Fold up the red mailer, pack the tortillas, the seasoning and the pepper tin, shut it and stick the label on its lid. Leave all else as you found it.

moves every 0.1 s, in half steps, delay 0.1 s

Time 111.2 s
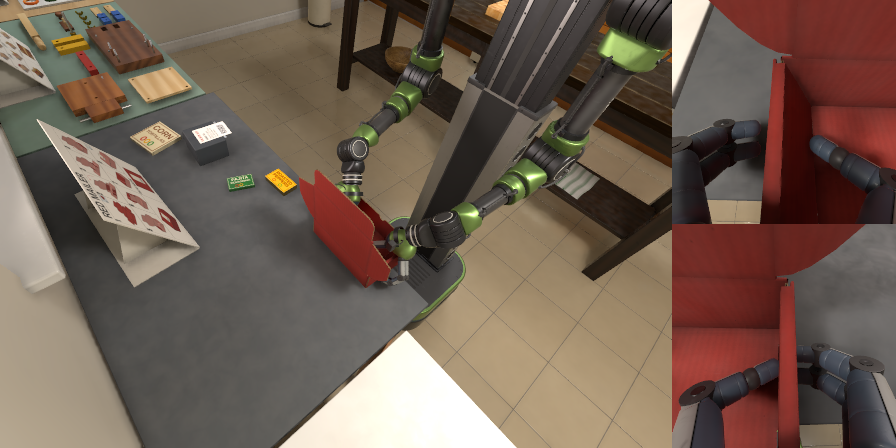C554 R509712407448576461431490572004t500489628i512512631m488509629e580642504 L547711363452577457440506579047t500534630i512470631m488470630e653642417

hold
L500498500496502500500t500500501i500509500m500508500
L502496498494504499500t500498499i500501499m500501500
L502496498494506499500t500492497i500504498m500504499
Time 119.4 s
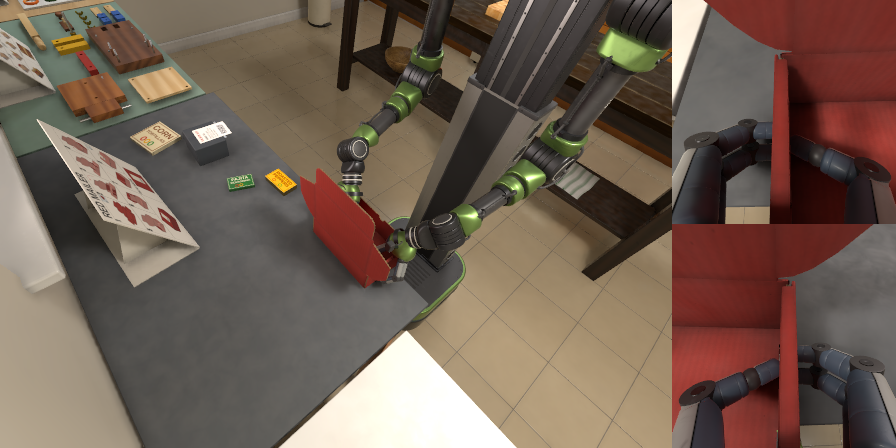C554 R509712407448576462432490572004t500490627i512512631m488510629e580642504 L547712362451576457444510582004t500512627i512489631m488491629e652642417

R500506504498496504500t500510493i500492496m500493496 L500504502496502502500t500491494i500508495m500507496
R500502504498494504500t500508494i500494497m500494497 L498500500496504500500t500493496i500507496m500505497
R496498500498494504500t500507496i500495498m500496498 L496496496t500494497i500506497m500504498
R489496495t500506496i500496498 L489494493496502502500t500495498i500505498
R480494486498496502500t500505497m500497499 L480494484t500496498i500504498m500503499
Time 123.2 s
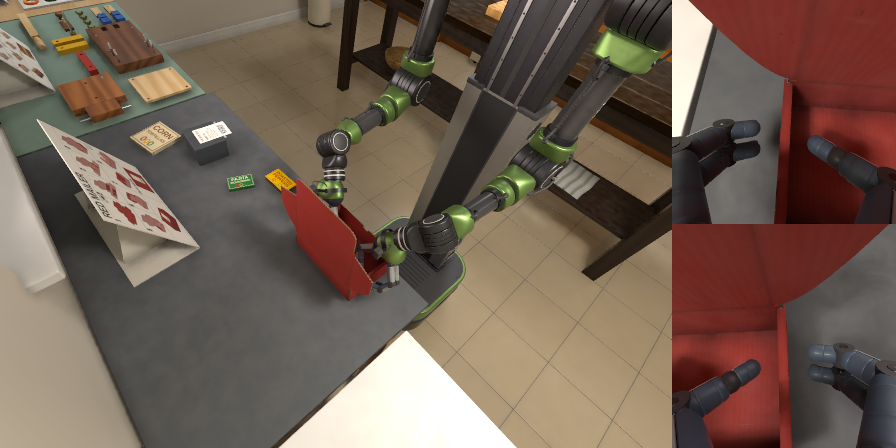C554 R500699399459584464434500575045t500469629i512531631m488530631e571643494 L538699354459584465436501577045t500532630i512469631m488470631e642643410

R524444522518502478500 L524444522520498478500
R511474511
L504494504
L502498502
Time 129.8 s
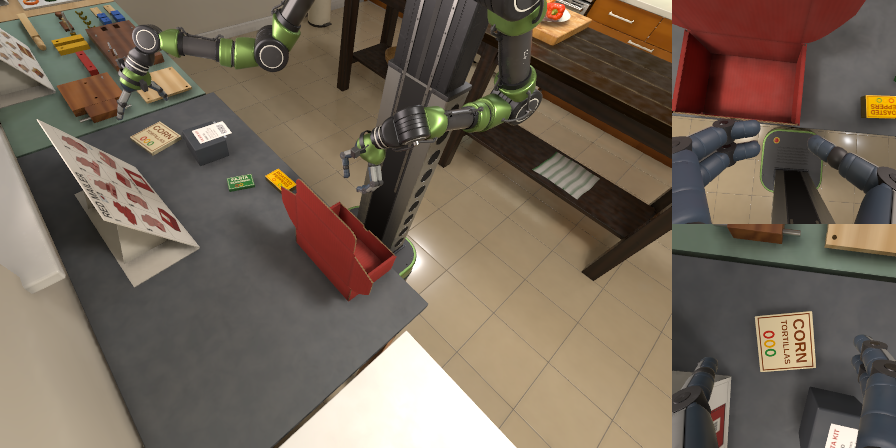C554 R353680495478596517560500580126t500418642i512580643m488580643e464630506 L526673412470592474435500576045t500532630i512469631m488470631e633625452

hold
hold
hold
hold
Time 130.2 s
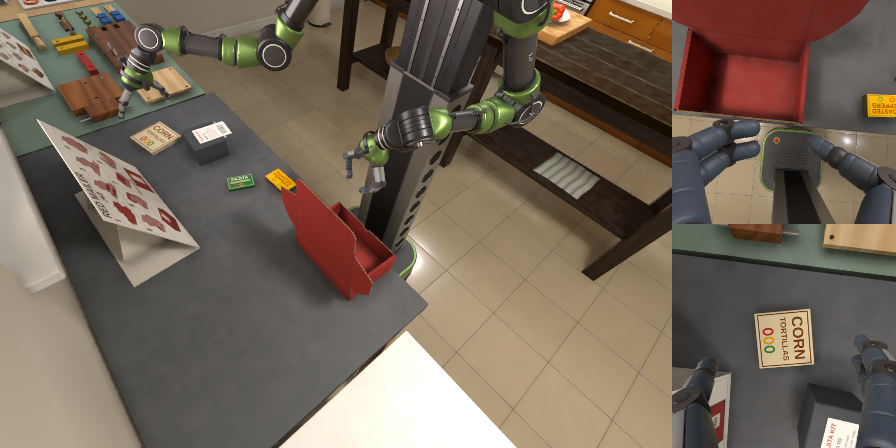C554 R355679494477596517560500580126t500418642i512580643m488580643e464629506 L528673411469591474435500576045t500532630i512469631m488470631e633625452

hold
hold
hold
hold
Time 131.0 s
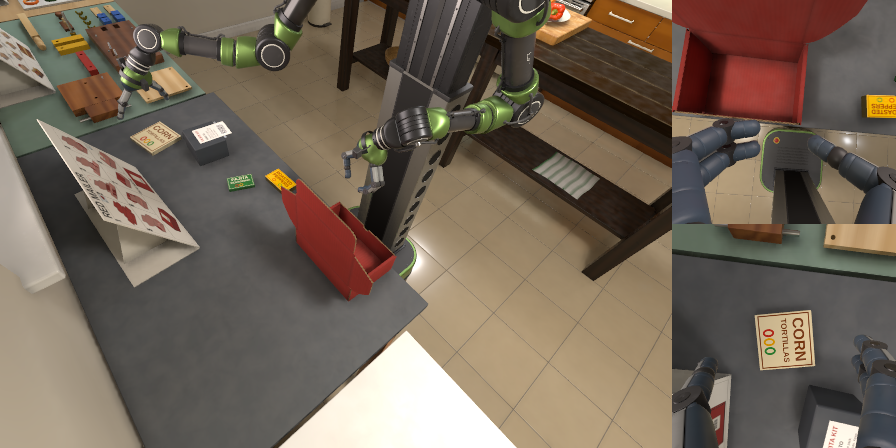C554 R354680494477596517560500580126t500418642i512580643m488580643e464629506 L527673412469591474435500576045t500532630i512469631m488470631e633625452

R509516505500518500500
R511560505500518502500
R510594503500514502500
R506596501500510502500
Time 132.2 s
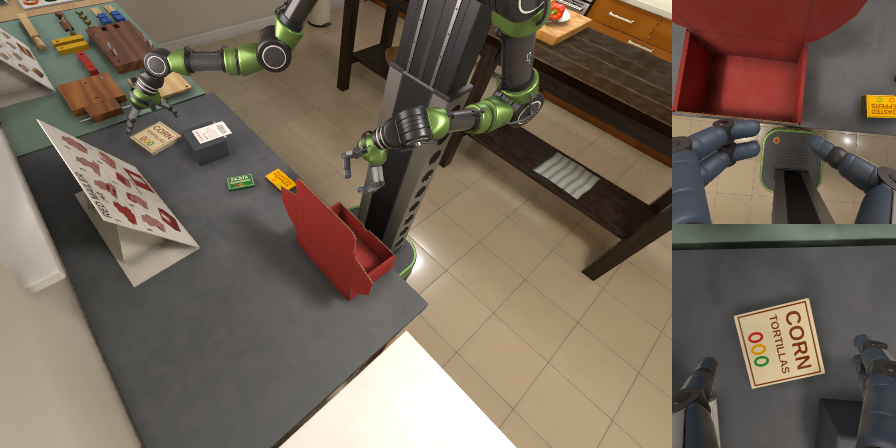C554 R356696495480596520570500571126t500418642i512580643m488581643e464630506 L527673412469591474435500576045t500532630i512469631m488470631e633625452

R482496500500474502500
hold
R500498502500496500500
hold
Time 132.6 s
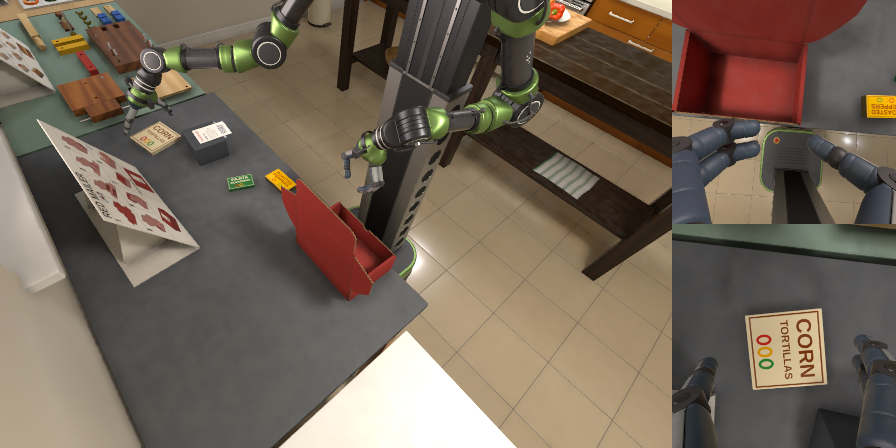C554 R352696495476596518560500580126t500418642i512580643m488581643e461628507 L527673412469591474435500576045t500532630i512469631m488470631e633625452

hold
hold
hold
R504528500
R506558497
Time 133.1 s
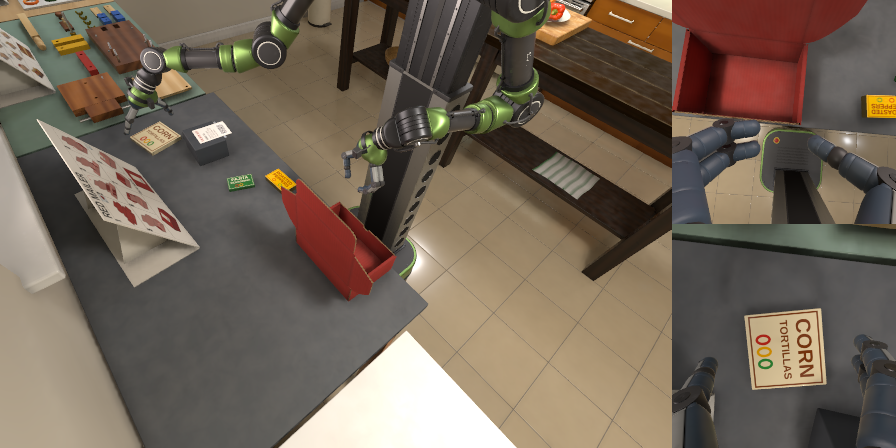C554 R353696495476596518560500580126t500418642i512580643m488581643e461628507 L527673412469591474435500576045t500532630i512469631m488470631e633625452

R506570499
R504560500500500500500
R502542500
R502528500
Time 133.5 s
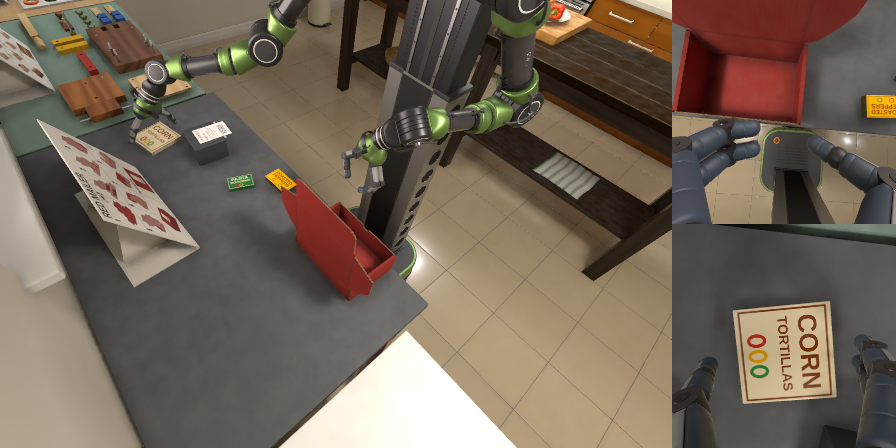C554 R353707495477596518560500580126t500418642i512580643m488581643e458626506 L527673412469591474435500576045t500532630i512469631m488470631e633625452

R502516500
R504514500
hold
hold
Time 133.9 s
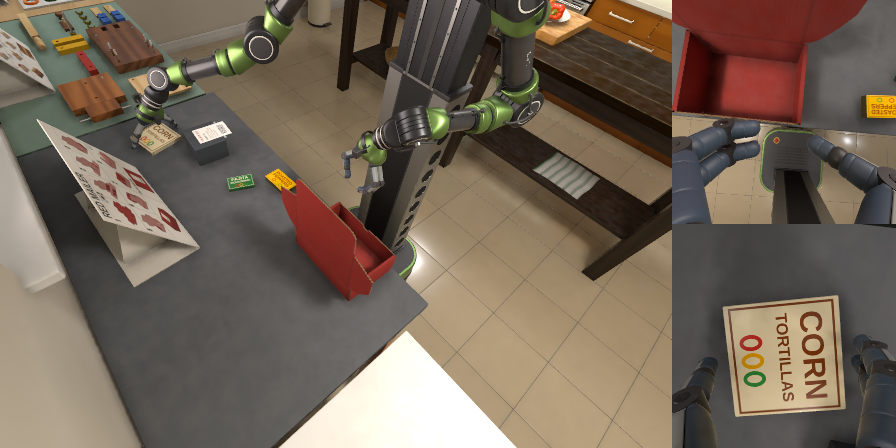C554 R353712495477596518560500580126t500418642i512580643m488581643e456624506 L527673412469591474435500576045t500532630i512469631m488470631e633625452

hold
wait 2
Rt500505503i500494503m500496503
Rt500512504i500487504m500488504
Rt500512503i500487503m500487503
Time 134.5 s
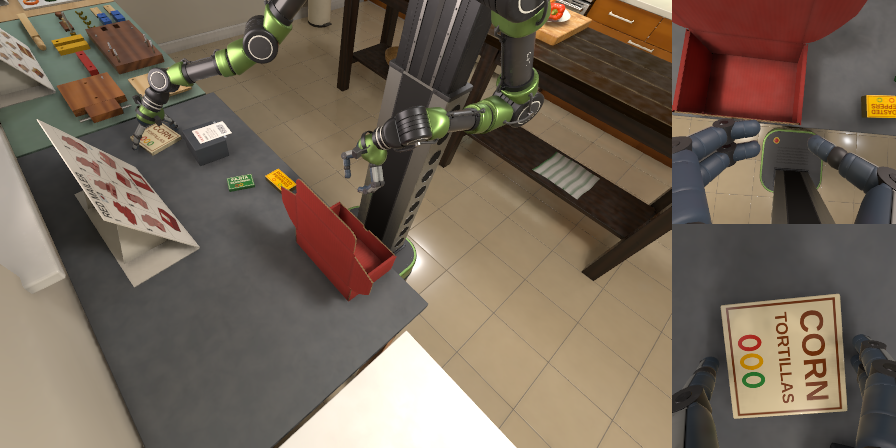C554 R353712495477596518560500580126t500421643i512578645m488579644e455624506 L527673412469591474435500576045t500532630i512469631m488470631e633625452

Rt500510501i500490501m500489501
Rt500503500i500499500m500497500
Rt500509503i500493502m500493502
Rt500520505i500485504m500485504
Rt500528505i500478505m500478505
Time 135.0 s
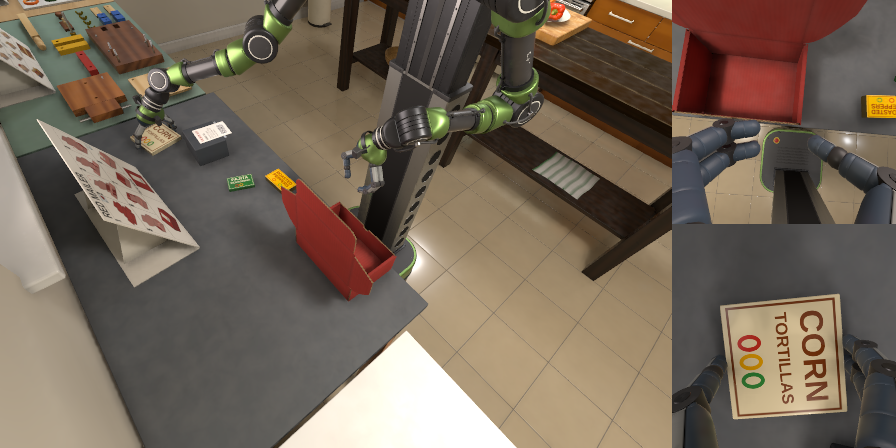C554 R353712495477596518560500580122t500430645i512569646m488569646e455624506 L527673412469591474435500576045t500532630i512469631m488470631e633625452

hold
Rt500528504i500476504m500477504
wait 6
R498458482501494492500 L492488461499496490500
R500420464501488486500 L482476419500492482500
R510396443502480480500 L482468387498490478500
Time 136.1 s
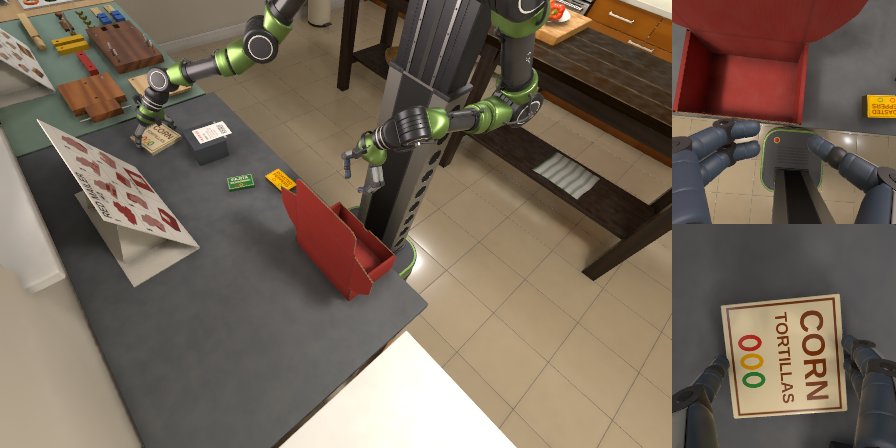C554 R353711494478596517559499580120t500432646i512568647m488568646e455624506 L527672410471592474434501576045t500532630i512469631m488470631e631627452

R533404432502478478500 L494470380496490478500
R559416428502476480500 L508470381492490481500
R583430433501476486500 L518468384488490485500
R602446439499474490500 L528468386485490488500
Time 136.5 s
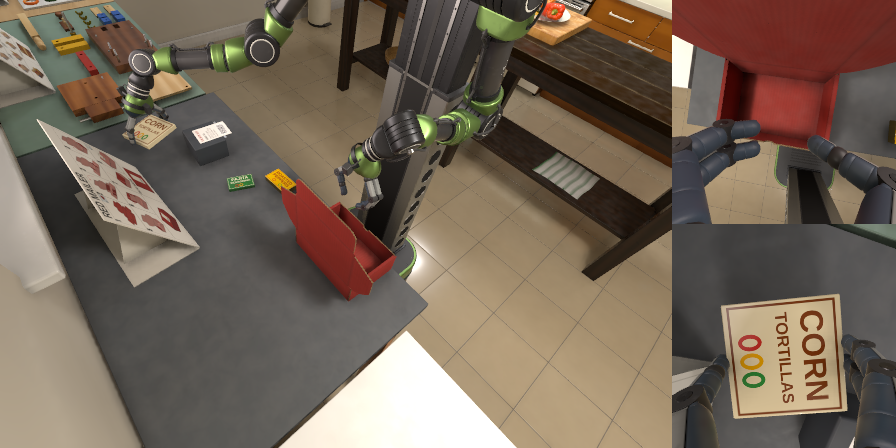C554 R357694483488598516548492587120t500432646i512568647m488568646e458625502 L524667389484594470431511571045t500532630i512469631m488470631e608637448

R613456448498476496500 L537468388483490492500
R618466454498476498500 L543470391481490496500
R620474457498478502500 L547472393478490498500
R623480461498478504500 L551474394476490501500
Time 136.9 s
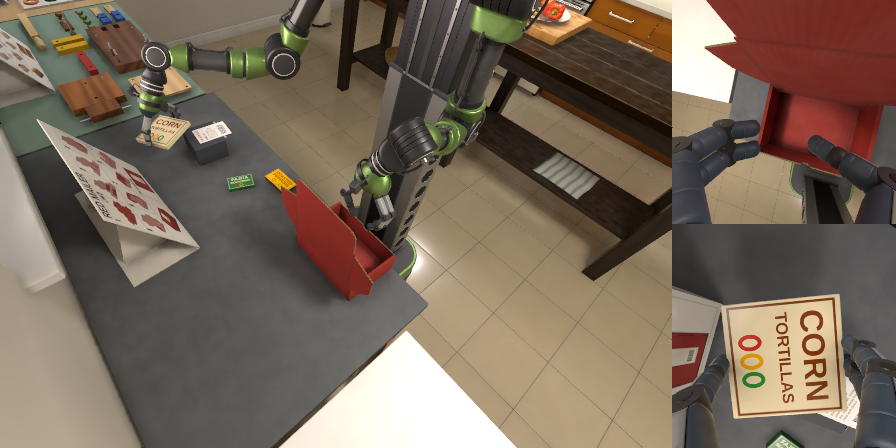C554 R376686473488598514534491594120t500432646i512568647m488568646e473634502 L530661369491592461427521565045t500532630i512469631m488470631e596641443

R625484463498478504500 L557474395474490505500
R627488465499478506500 L564476399475488507500
R625490467499480508500 L566478401473488509500
R625492467499480508500 L566482401473488511500
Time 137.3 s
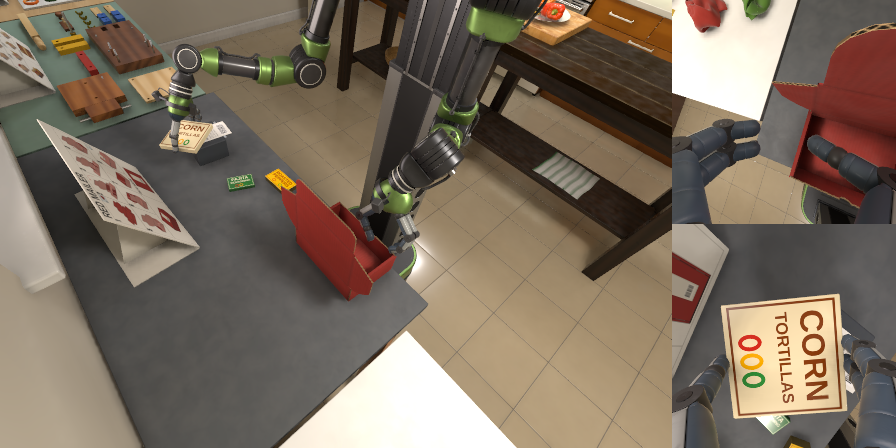C554 R398683466483598511521493597120t500432646i512568647m488568646e492640504 L540657349492585447423528557045t500532630i512469631m488470631e590642440

R625492467499480508500 L566486401473486515500
R625496465499480508500 L568492398472484517500
R623498463499480508500 L566500399474482519500
R621498461499480508500 L560508397476480521500
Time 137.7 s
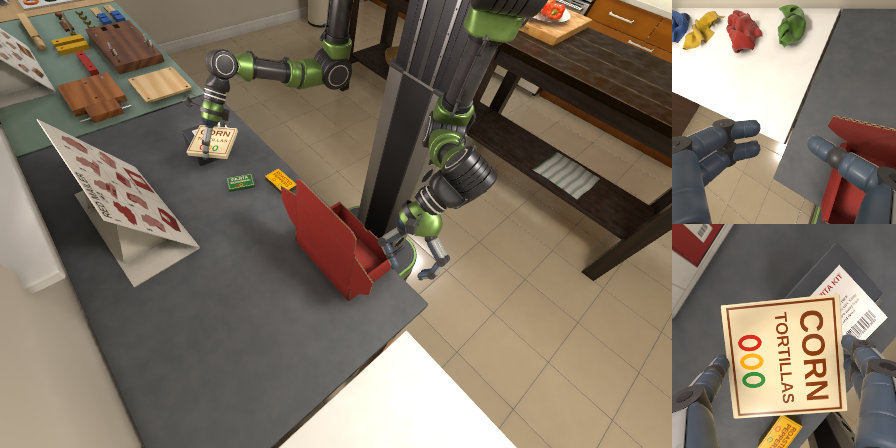C554 R420682460476597508509494599120t500432646i512568647m488568646e511643510 L552654331490575434416530546045t500532630i512469631m488470631e586642437

R621498461499480510500 L548520397478478520500
R620500459499480510500 L524540399484476518500
R620502457499480508500 L503552409490474515500
R618502454499480508500 L492542443495482511500
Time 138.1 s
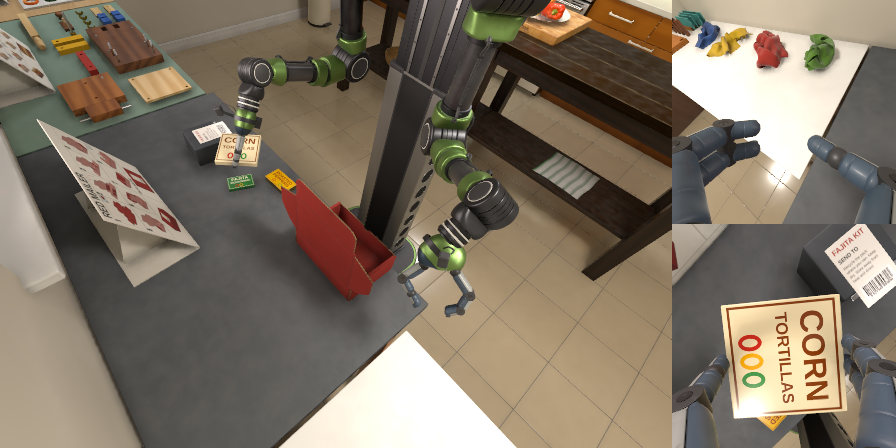C554 R442682452469595505497494600120t500432646i512568647m488568646e525641521 L561657311491564424408524531045t500532630i512469631m488470631e584643431

R616502452499480506500 L494522477
R613502448499480506500
R611502446499480506500
R610504440498480504500
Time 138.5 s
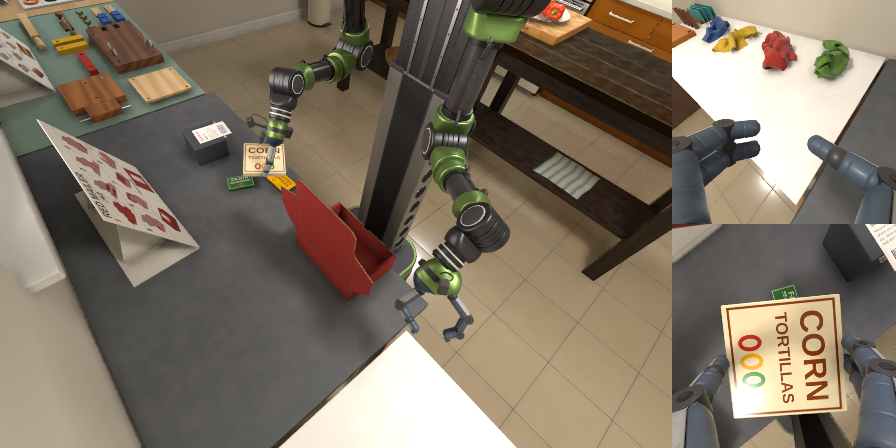C554 R463683443464593501485494599120t500432646i512568647m488568646e526639533 L560663304495563422405520523045t500532630i512469631m488470631e584643427

R608504436500480504500
R605504431500480502500
R603504427500480500500
R601506423500478498500 L500498500
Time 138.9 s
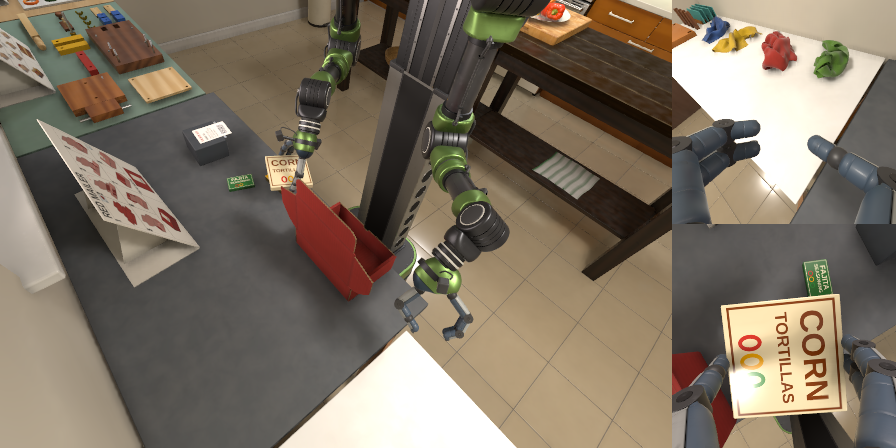C554 R482683432461592496473493596120t500432646i512568647m488568646e517640535 L560663304495562422405520523045t500532630i512469631m488470631e584643427

R596504418500478498500
R592504414500478498500m500476504
R585504409500480496500
R581506405499480494500
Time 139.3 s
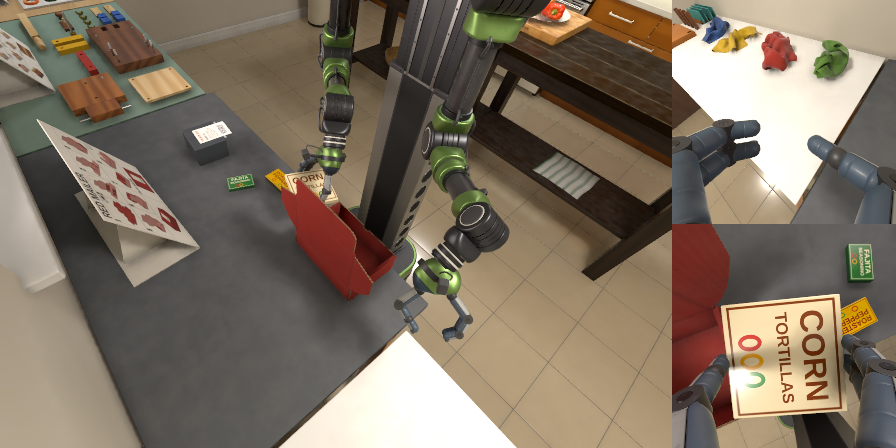C554 R500685417462592491461492592120t500432646i512568647m488568646e512642524 L560663304495562422405520523045t500532630i512469631m488470631e584643427

R574506402499478492500
R568506398499478490500
R561506395497478488500
R551508390497478486500
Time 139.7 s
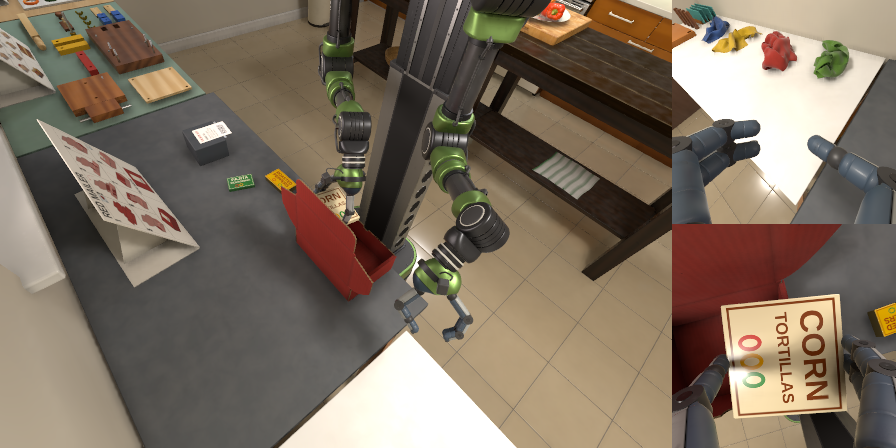C554 R514686399467593487449494586120t500432646i512568647m488568646e513643507 L560663304495562422405520523045t500532630i512469631m488470631e584643427

R541510393496478484500 L500498504
R523506427499484488500
R508502465
hold
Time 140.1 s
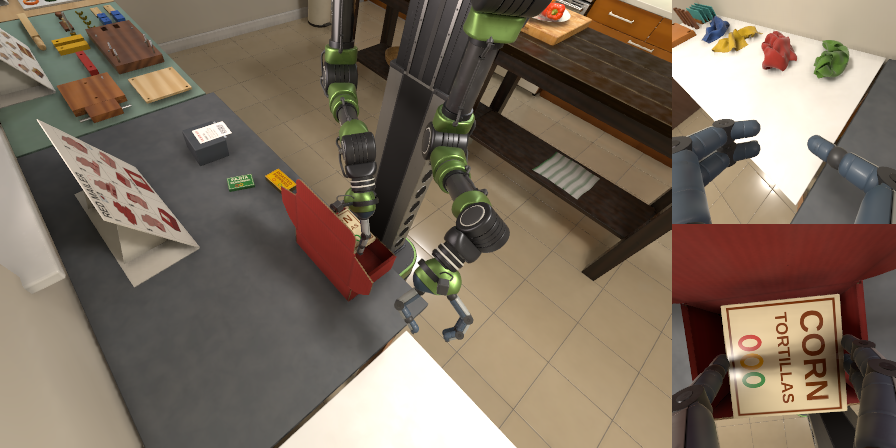C554 R522689381476595482438499578120t500432646i512568647m488568646e515641490 L560663303495563422405520523045t500532630i512469631m488470631e584643427

R500496504498498498500
R500496504
hold
R500502502
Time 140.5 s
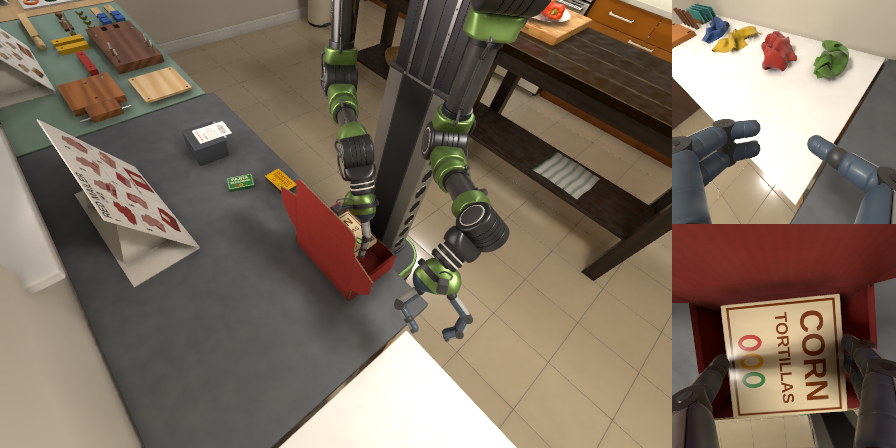C554 R522689380478596482437500577120t500432646i512568647m488568646e514640489 L560663304494562422405520523045t500532630i512469631m488470631e584643428

R500524502
R500548504
R501566506
R501568506
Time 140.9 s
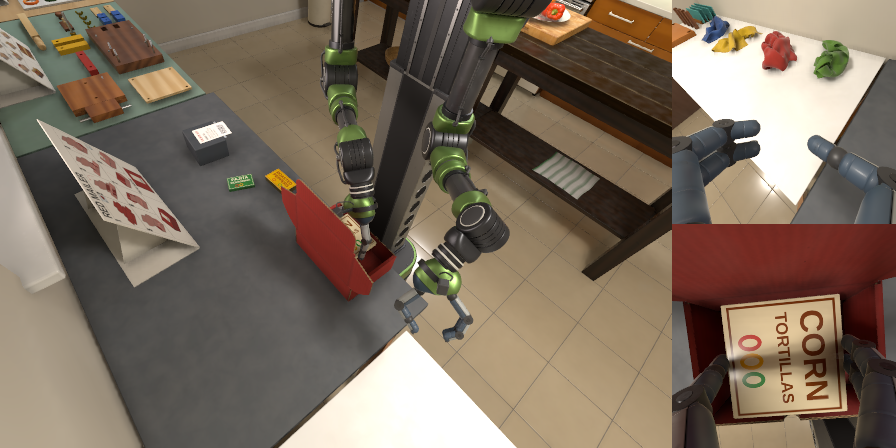C554 R522693379478596482436500577120t500432646i512568647m488568646e514640489 L560663303494562422405520523045t500532630i512469631m488470631e584643427

R501570506
R501566506498498500500
R502550504
R500530504
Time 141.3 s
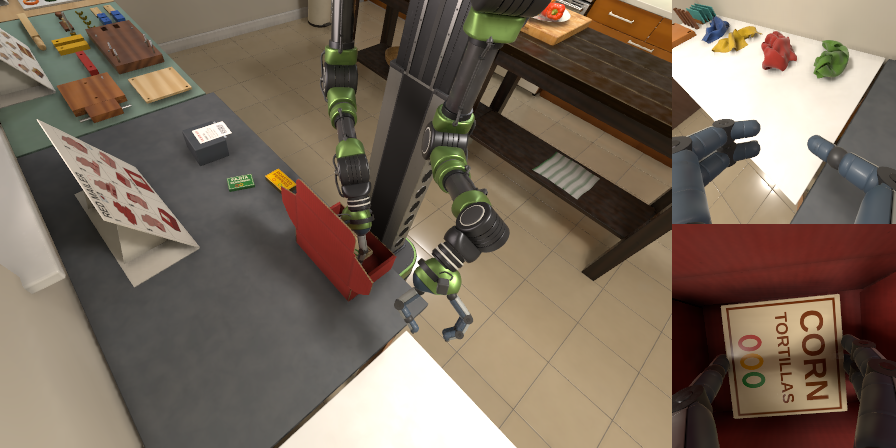C554 R522706380478596482436500577120t500432646i512568647m488568646e514640489 L560663304494562422405520523045t500532630i512469631m488470631e584643427

R500516502
R500512504500500500500
R500508502
hold
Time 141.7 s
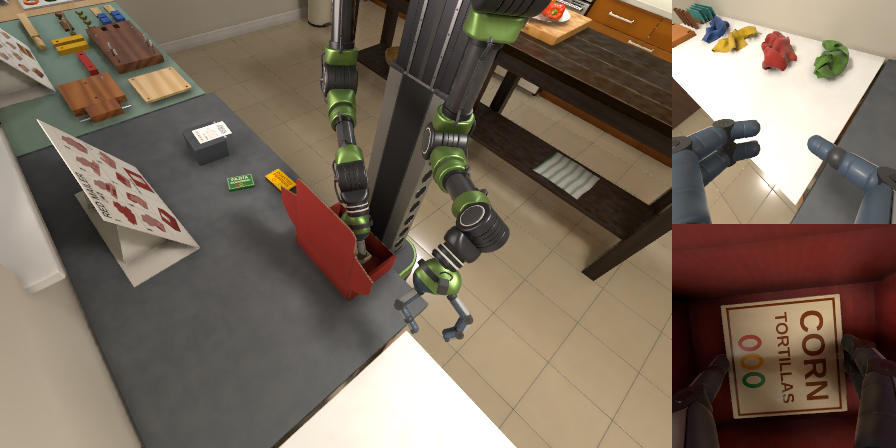C554 R522711380478596481436500577120t500432646i512568647m488568646e515640489 L560663304494562422405520523045t500532630i512469631m488470631e584643427

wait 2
Rt500514503i500488503m500488503
Rt500500501i500500501m500500501
Rt500499500i500502500m500502500
Rt500498500i500502500m500502500
Rt500497500i500503500m500503500
Rt500496500i500503499m500503500
Ri500501500
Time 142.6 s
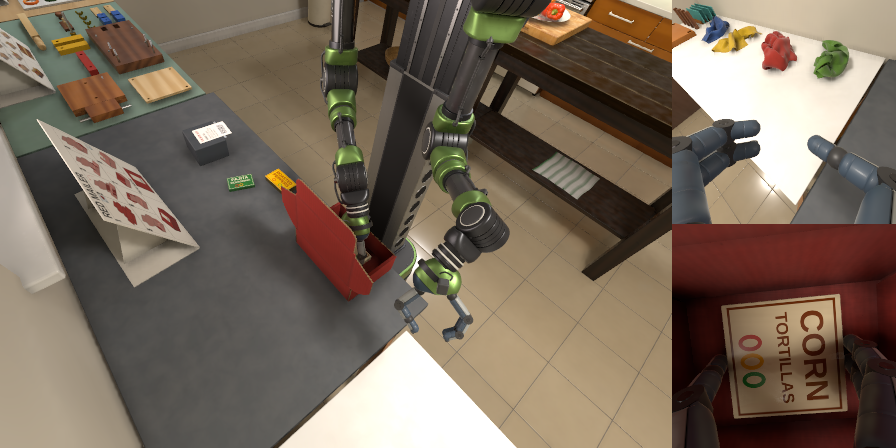C554 R522711380478596481436500577126t500428646i512573647m488573646e515640488 L560663304494562422405520523045t500532630i512469631m488470631e584643427

Rt500498500i500501500
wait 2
R500488502
R500470502
R500446502
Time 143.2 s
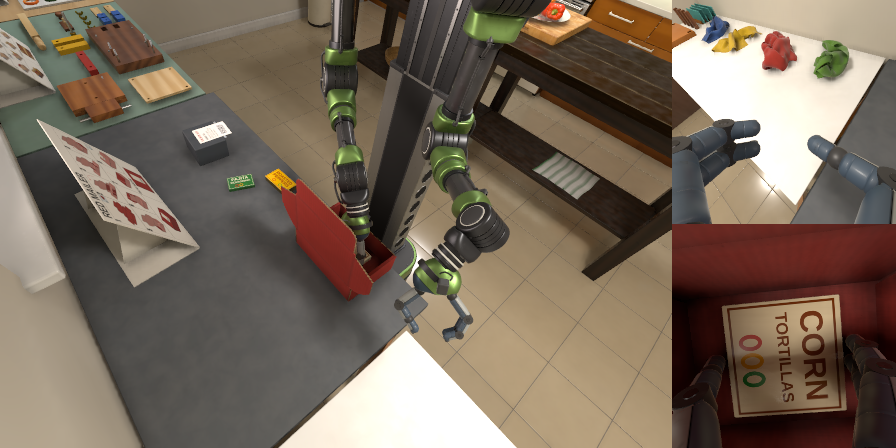C554 R522710380478596481436500577126t500425645i512574646m488574646e515640488 L560663304494562422405520523045t500532630i512469631m488470631e584643427

R500420504
R500404504
R500398504
R500416502
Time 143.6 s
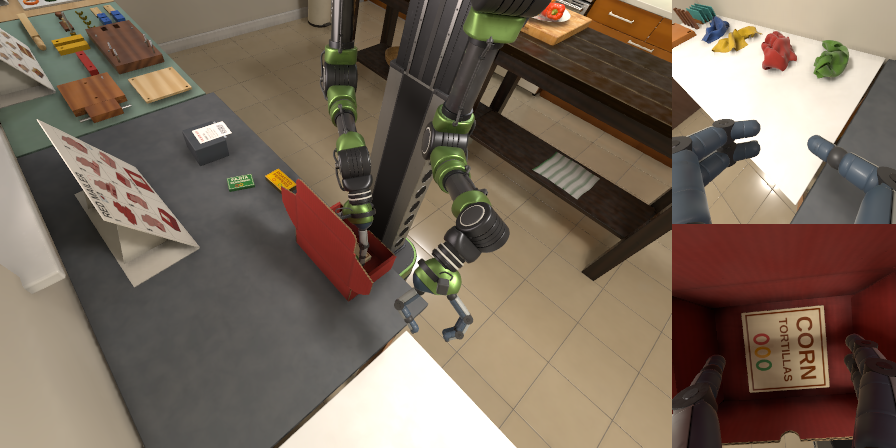C554 R522696380478596481436500577126t500425645i512574646m488574646e514641490 L560663304494562422405520523045t500532630i512469631m488470631e584643427

R500450502
hold
hold
hold
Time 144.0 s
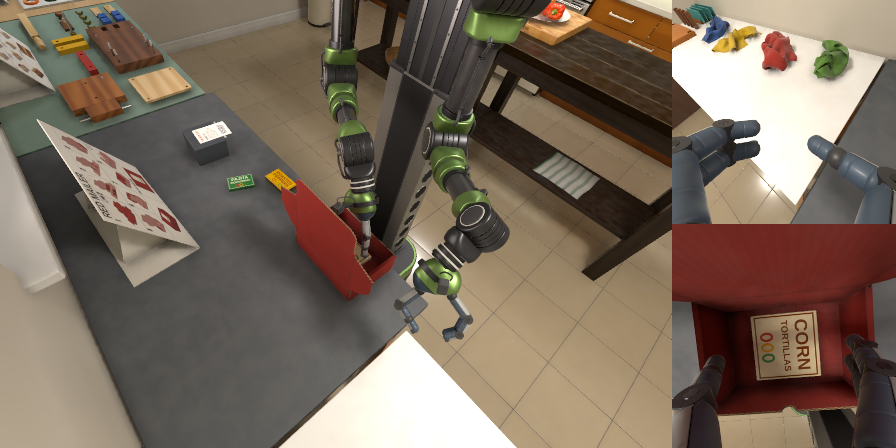C554 R523688380478596481436500577126t500425645i512574646m488574646e514641490 L560663304494562422405520523045t500532630i512469631m488470631e584643427

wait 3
R498498504
hold
hold
R500500504
hold
hold
R473490533490500503500t500508500i500492500m500491500
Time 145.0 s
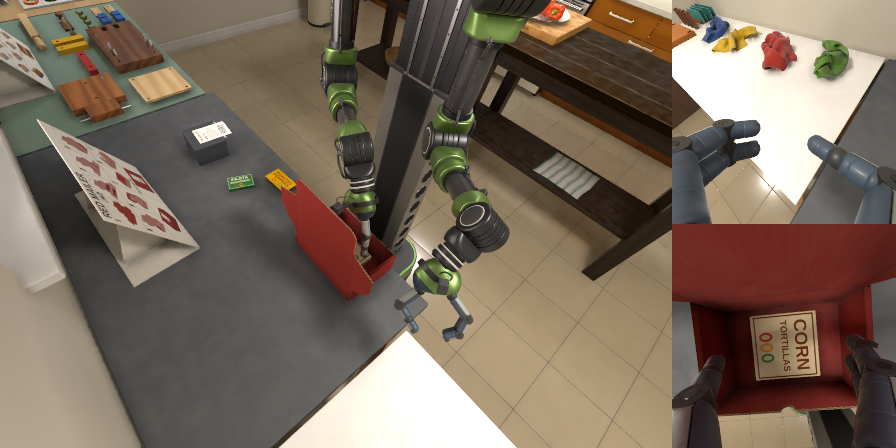C554 R522688380478596481436500577126t500425645i512574646m488574646e514641490 L560663304494562422405520523045t500532630i512469631m488470631e584643427

R444484564480502504500t500512500i500488500m500487500
R423488587477502506500t500511500i500489500m500488500
R415496589478504504500t500511500i500489500m500488500
R412504586484506504500t500511500i500489500m500488500
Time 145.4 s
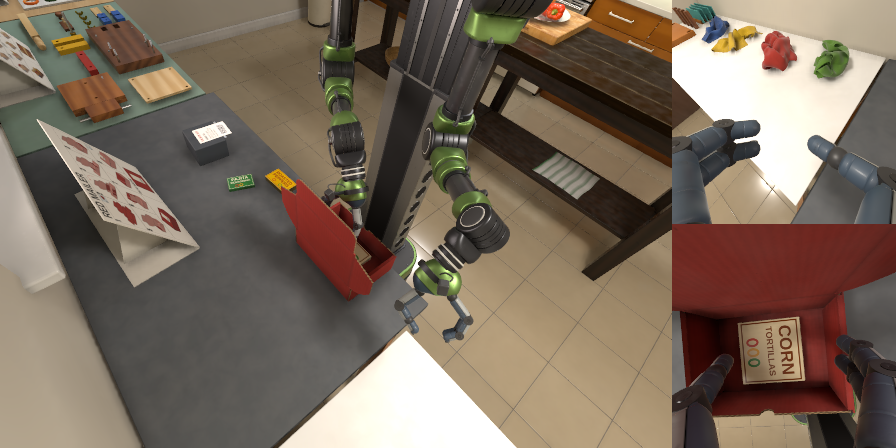C554 R515686388476593473436506577110t500436646i512563647m488562647e512643504 L560663303494562422405520523045t500532630i512469631m488470631e584643427

R410510582492510501500t500511500i500489500m500488500
R410514578498512500500t500510500i500490500m500495500
R407516576502514498500t500504500i500496500m500495500
R407516574508514497500t500504500i500496500
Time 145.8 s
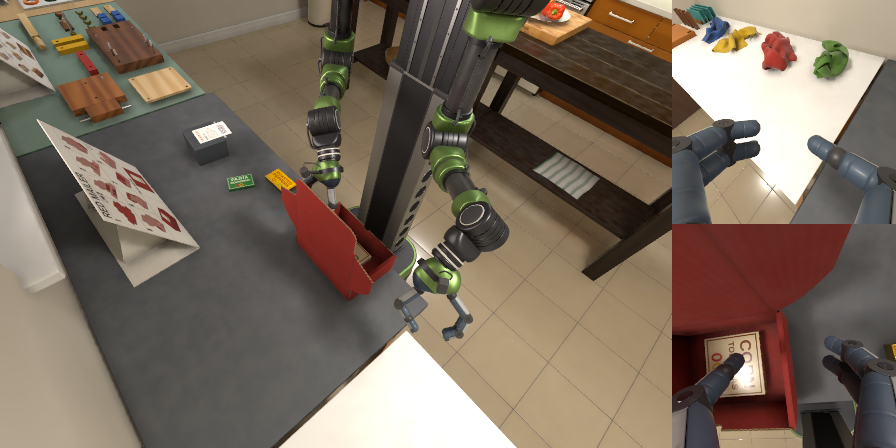C554 R498688403474591468440511579085t500448646i512550647m488550647e513642521 L560663304494562422405520523045t500532630i512469631m488470631e584643427

R407518572512516495500t500505500i500496500m500494500
R405516570513518493500t500502500i500498500m500499500
R405516570515518490500t500505500i500496500m500495500
R403514568517518490500t500499500i500501500m500501500
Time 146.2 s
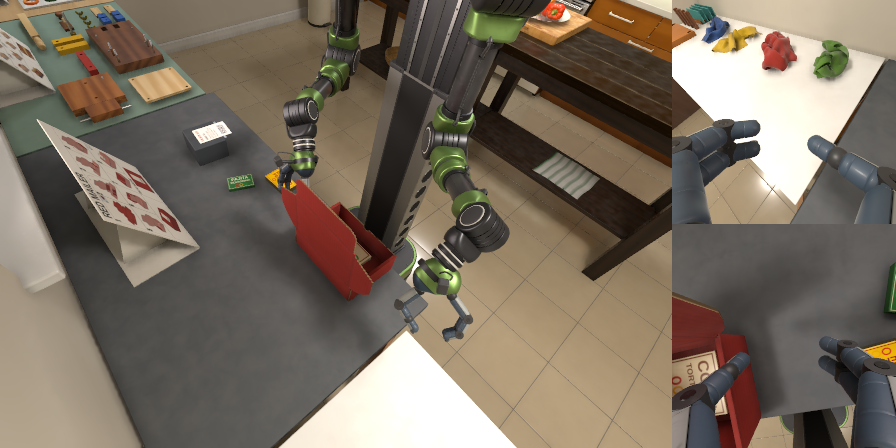C554 R481691416475594475448508585076t500453646i512546647m488545647e518642525 L560663304494562422405520523045t500532630i512469631m488470631e584643427

R402514566519516488500i500501500
R400512567519516488500
R401510569517514488500
R401508571515514488500
